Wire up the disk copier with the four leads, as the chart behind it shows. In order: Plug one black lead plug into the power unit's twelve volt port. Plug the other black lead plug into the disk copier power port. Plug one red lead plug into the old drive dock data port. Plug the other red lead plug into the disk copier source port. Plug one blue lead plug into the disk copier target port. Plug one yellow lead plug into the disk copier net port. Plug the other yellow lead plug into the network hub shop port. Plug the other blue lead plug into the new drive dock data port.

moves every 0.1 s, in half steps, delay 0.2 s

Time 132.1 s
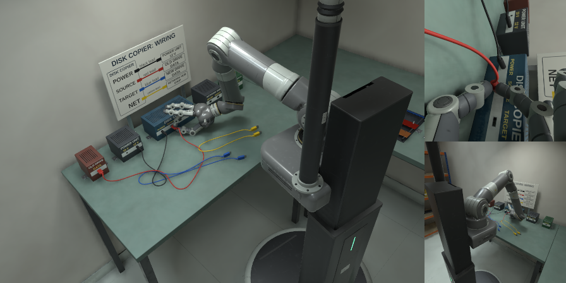C542 R440756569407535491464408517004t500483676i530603673m500510677r470594676e500643533

R485504512499502497500r500499500
Rm500475488
R486504510499502497500
R484506511
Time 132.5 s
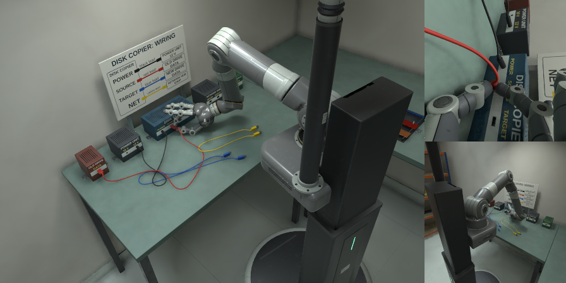C542 R439756569407536491463409517004t500483676i530603673m500510676r470594676e499643533

R483506513
hold
hold
hold
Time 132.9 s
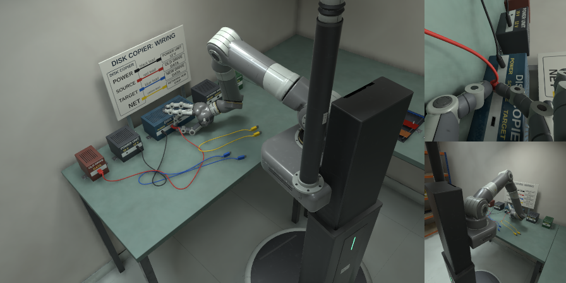C542 R439756570407536491463409517004t500483676i530603673m500510676r470594676e499643533

R495502503t500514494i500504498m500481491
R501498498500500500500t500505498i500501499m500493497
R503498499t500499500i500499500m500501500
R503498499t500498500m500502500
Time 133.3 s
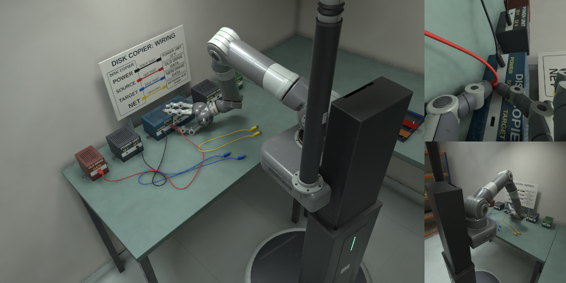C542 R438756570407536491463409517004t500483676i530604673m500510676r470594676e500642533

R506496502t500497500m500503500
R511494504t500497499i500501500m500504500
R521488511t500496499i500511493m500506501r500514493e505494504
R528480516498502499500t500499500i500515490m500505501r500517491
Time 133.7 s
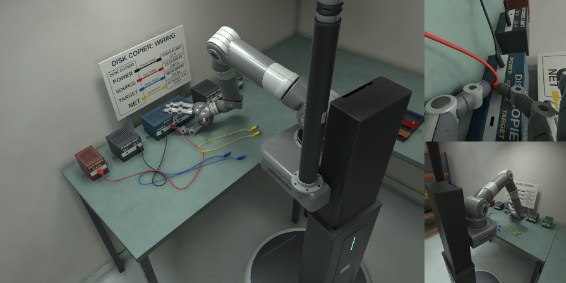C542 R439755570407536491463409517010t500479676i530602673m500513676r470594676e500641533

R529464501498512493500i500508494m500504501r500517490
R529450484497524484500i500512490r500516489
R526438467495534477500r500513490
R525434458494542473500i500510492r500509492e501382372
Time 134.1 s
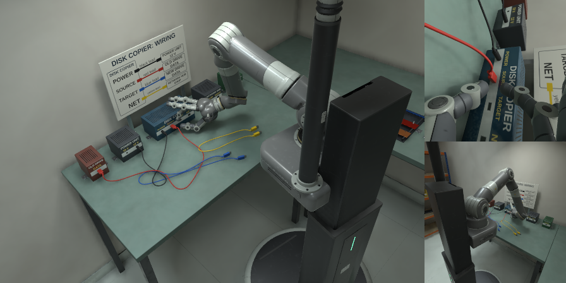C542 R445749572408539497461410521017t500478676i530613667m500518677r470612667e501631528

R529438453493544470500r500505496e513386356
R529446451491544470500i500508493e533394359
R531456453491542470500i500504496r500501499e547408372
R532464454491538470500e557422386
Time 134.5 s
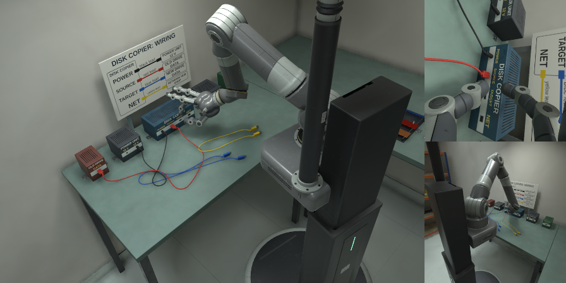C542 R452736563420557521453421539018t500478676i530622660m500519678r470624657e505606500

R535472453491536470500i500503497e564436404
R538480451491536470500e565448421
R540488450492536468500e558458435
R545494448491536465500
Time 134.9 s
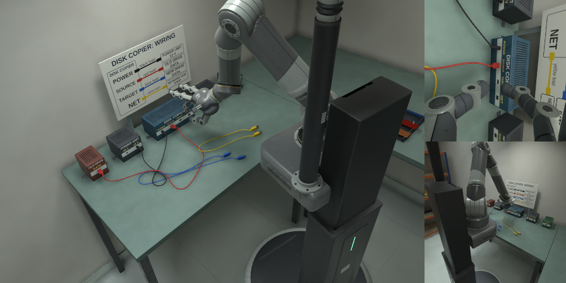C542 R460729554443574536451434558018t500478676i530621660m500519678r470624657e518592479

R550504445489534463500
R555512443488532460500
R558520441488532460500
R560526440487530458500
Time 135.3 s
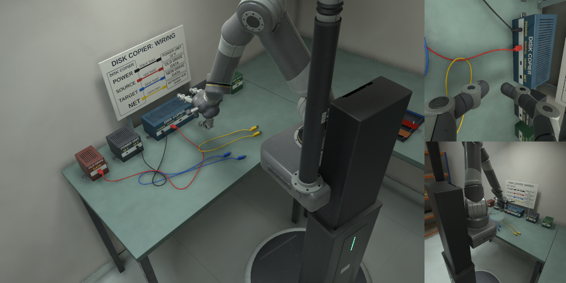C542 R471729542473587541454451574018t500478676i530623659m500519678r470624657e527587471

R565536440486528455500
R565542444484526454500
R564548448483522456500
R558550452484518459500
